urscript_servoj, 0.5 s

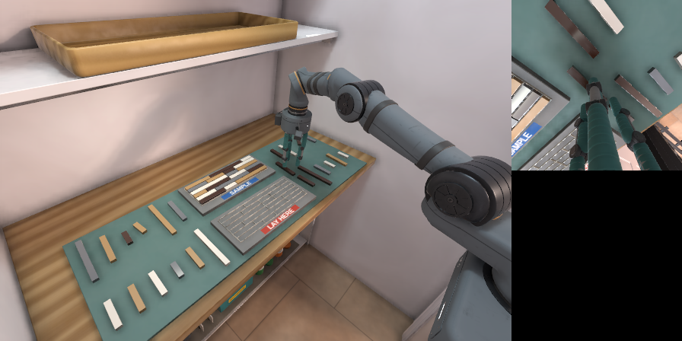R joints 13 5 72 33 -26 89 -40, 701 -201 57, -1 0 -100, -8 -100 0, 43. Torso joints 750. Camera 256 472 612, 54 -58 -61, -71 -70 4
servoj([0.2345, 0.0920, 1.2615, 0.5821, -0.4562, 1.5558, -0.7024])
rq_move(170)
set_torso([0.750])

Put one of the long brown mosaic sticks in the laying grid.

servoj([0.2156, 0.1188, 1.3079, 0.6210, -0.4089, 1.4397, -0.6534])
